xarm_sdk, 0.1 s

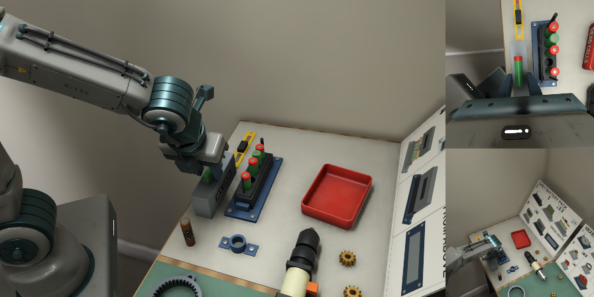R 423 17 79, 20 29 -94, 82 -57 0, 31. Camera 385 -561 604, 10 77 -63, 97 -23 -13
arm.set_servo_cartesian([422.6, 16.6, 78.9, -179.7, -20.7, 55.1])
arm.set_gripper_position(239)

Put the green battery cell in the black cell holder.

arm.set_servo_cartesian([418.5, 11.2, 78.5, -179.8, -33.9, 55.1])
